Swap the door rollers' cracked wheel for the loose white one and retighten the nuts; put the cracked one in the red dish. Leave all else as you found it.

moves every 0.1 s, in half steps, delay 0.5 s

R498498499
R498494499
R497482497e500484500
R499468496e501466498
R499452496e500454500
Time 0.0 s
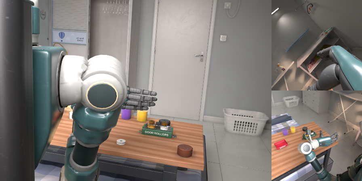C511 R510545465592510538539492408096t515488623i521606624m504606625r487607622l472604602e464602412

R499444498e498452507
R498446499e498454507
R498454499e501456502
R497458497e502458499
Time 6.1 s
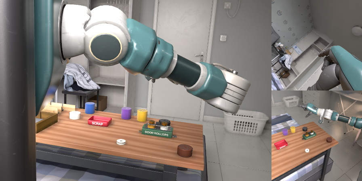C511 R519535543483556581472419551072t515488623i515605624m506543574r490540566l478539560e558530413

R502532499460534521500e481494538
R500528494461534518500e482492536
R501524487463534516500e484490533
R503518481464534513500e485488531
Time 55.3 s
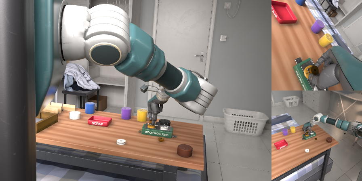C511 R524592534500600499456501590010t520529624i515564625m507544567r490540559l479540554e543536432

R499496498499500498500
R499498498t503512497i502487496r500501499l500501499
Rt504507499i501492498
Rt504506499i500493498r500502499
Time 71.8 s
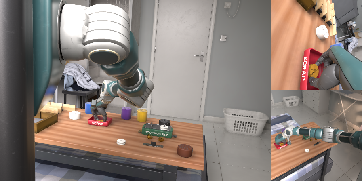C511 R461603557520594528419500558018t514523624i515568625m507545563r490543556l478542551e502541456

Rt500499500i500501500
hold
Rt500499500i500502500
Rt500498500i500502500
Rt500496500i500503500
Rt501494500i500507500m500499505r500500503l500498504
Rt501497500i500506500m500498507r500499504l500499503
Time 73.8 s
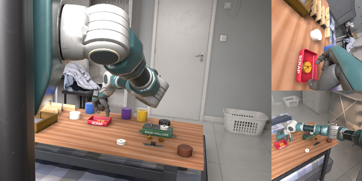C511 R466590547520594528419500559028t515517624i515577625m507543574r490541566l479540558e521541448

R548500400
R546506405499502498500
R541516413499502498500
R528528435498502501500
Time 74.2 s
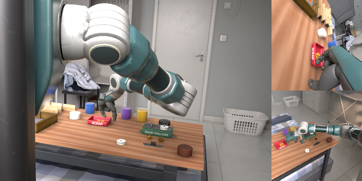C511 R476590527521594528421500561028t515517624i515577625m507543574r490540566l478540559e540540434

R517536462
R505528486
R501514496
hold
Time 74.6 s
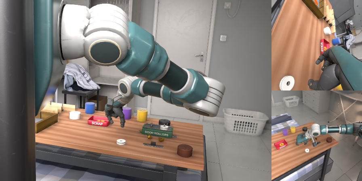C511 R486591507522594527422500562028t515517624i515577625m507543574r490540566l478540559e553534419

hold
R499516498
R499534498
R499540498
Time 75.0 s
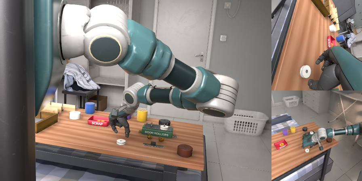C511 R490597500521594526422500563028t515517624i515577625m507543574r490540566l478540559e555534415

R499530498
R499516498
hold
hold
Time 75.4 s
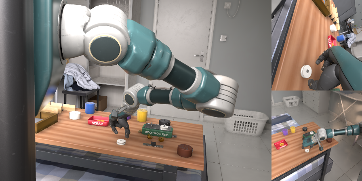C511 R490599500521594526422500563028t515517624i515577625m507543574r490540566l478540559e554535415

Rt500503500i500497500
Rt500505500i500495500
hold
Rt501505500i501495500
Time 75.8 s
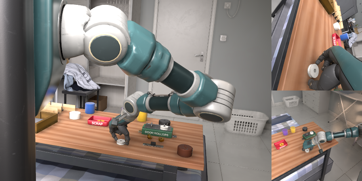C511 R490605500521594526422500563028t515516624i515577625m507543574r490540566l478540559e554537415

Rt501504500i501495500
Rt501504500i501495500
Rt500501500i500495500
Rt501507499i501493499m500500499r500500499
Rt501515497i502485496m500500497r500500497l501500498
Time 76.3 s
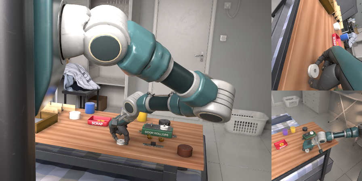C511 R490605500521594526422500563022t514521624i515572625m507543574r490540566l478540559e554537415

Rt502522494i503479493
R499496498m500500497r500500497l501501497
R499476498t502523494i503479494m500500497r500500497
R498448501502502499500t501519495i502482495m500500497r500500497l500500498
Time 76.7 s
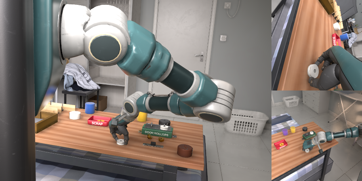C511 R490605500521594526422500562020t515522625i515570626m507543574r490540566l478540559e554537415

R506422509502504499500t501512497i502488497m500500497r500500497l500500498
R518416520500504500500t501510498i501490498m500500497r500500497l500500498
R539436539500504500500m500500497l500501498
R556464558m500500497r500501498l500501498
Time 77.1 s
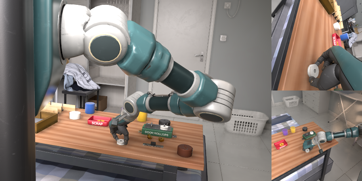C511 R490603500521594526422500563017t515524624i515569625m507543570r490540562l479540556e554536414

R568486569500504500500m500500497r500501498l500501498
R568494571500504500500t501511498i502488498m500501498l500501498
R568498569500504500500t501514497i502486497m500501498r499501499
R568498569502504499500t501516496i502484496
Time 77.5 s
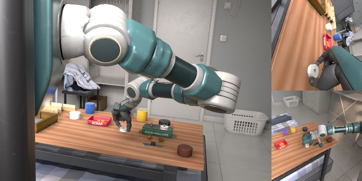C511 R495588505522594526424500565018t515523624i515569625m507543567r490540559l479541554e557530416

R565500568502504499500t501518496i502482495m500501499r499501499
R557502561502504499500t501520495i502480494r500502499
R542510543t501522494i503478493
R525516524501502498500
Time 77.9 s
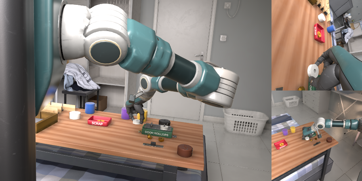C511 R509587520522594525425500566018t515523624i515569626m507544564r490541557l478542551e555529420

R511512510
Rt501515496i503485496
Rt501510498i502490498
hold
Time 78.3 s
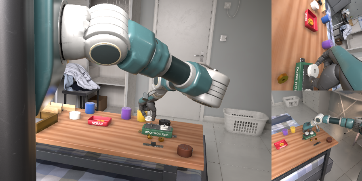C511 R522588532523594525427500568018t515524624i514569625m507545563r490543556l478542551e550531426

hold
R498502499
R498506499
R498510499
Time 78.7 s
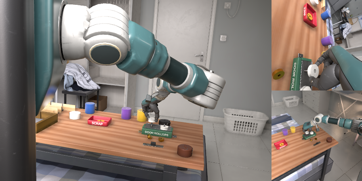C511 R523590534524594525427500569019t515523624i515569626m507545563r490543556l478542551e549532427

R498510499
R498510499
R499510498
R499510496
R499508496
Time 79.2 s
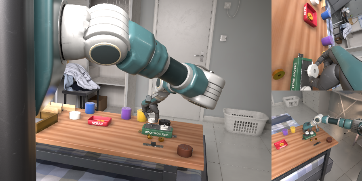C511 R523591534524594525427500569019t515523624i515569626m507545563r490543556l478542551e549532428

R498508499
R498510499
R497510497
R499510496
